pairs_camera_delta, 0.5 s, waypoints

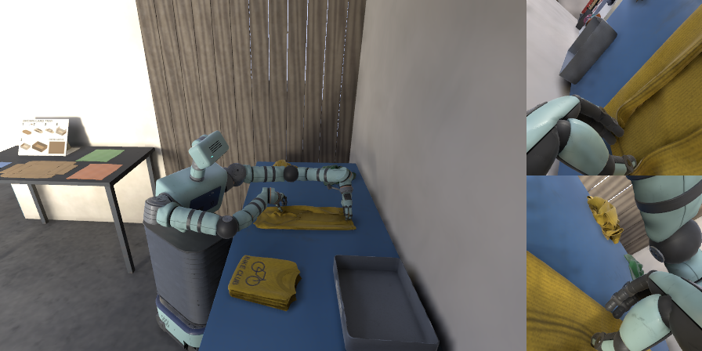R 102 165 1584, 32 76 57, 35 -65 67, 29, tips 13 19 104, 18 60 105, 4 60 105. L 414 202 1505, 7 93 36, -4 -36 93, 24, tips 13 -21 104, 18 -58 105, 3 -58 105. Base. Camera 848, -2 -91 -42

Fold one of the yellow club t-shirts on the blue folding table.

R: position x=-6 y=-40 z=-28 rotation rx=+1.1 ry=+4.9 rz=+3.8 grip=-1 thumb thumb_x=+0 thumb_y=+0 thumb_z=+0 index index_x=+0 index_y=+0 index_z=+0 middle middle_x=+0 middle_y=+0 middle_z=+0 | L: position x=-21 y=-51 z=-8 rotation rx=-2.0 ry=-13.8 rz=-4.3 grip=-1 thumb thumb_x=+0 thumb_y=+0 thumb_z=+0 index index_x=+0 index_y=+0 index_z=+0 middle middle_x=+0 middle_y=+0 middle_z=+1 | base forward=+0 left=+0 turn_left=+0.0
